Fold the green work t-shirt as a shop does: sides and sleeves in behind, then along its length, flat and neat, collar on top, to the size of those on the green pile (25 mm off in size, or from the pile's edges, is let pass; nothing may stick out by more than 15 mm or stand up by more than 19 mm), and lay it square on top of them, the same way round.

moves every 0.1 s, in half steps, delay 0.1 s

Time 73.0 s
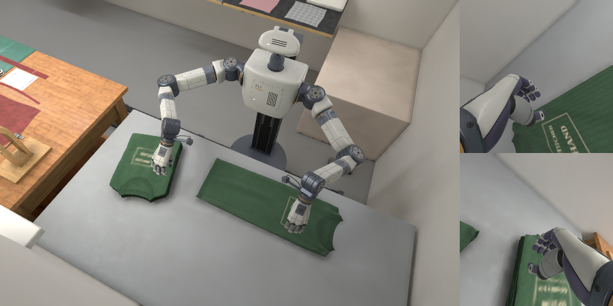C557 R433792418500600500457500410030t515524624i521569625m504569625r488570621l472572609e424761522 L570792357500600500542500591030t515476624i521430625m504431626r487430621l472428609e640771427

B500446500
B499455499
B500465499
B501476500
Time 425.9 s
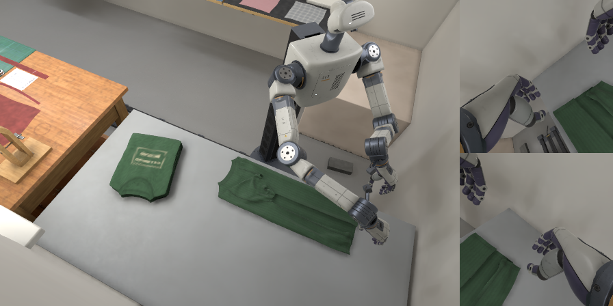C557 R646768337502600509595501470032t515523624i521571625m504570625r487571622l472573609e571734400 L666767382495600493415500553032t515477624i521430625m504430626r488429622l472427609e693756458

R502526500e502526500 L502526500e500526500
R502542500e502540500 L502542500e500542502
R500554500e500548502 L500554498e500548504
R500554500e500548502 L498554500e500548504
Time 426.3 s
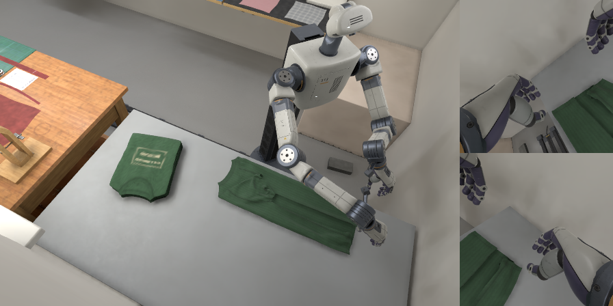C557 R646776337502600509595501470032t515523624i521571625m504570625r487571622l472573609e571741400 L667775382495600493415500553032t515477624i521430625m504430626r488429622l472427609e693763459

R500542500e500542500 L500544500e502542500
R500540500e500542500 L500542502e502544500
R500544500e500544500 L500544500e500546500
R500544500e500544500 L500544500e500546500
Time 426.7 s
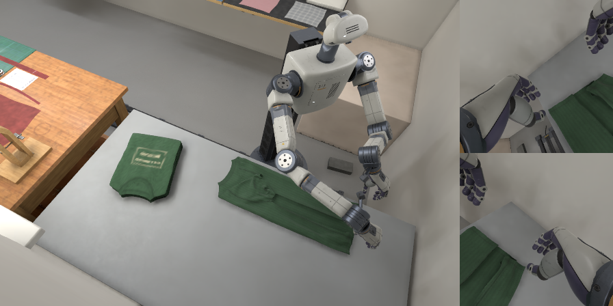C557 R646785337502600509595501470032t515523624i521571625m504570625r487571622l472573609e571750400 L667784382495600493415500553032t515477624i521430625m504430626r488429622l472427609e693772459

R500542498e500542500 L500542498e500544500
R498538500e500542500 L500538500e500542498
R500526500e500532498 L500526500e500532496
hold
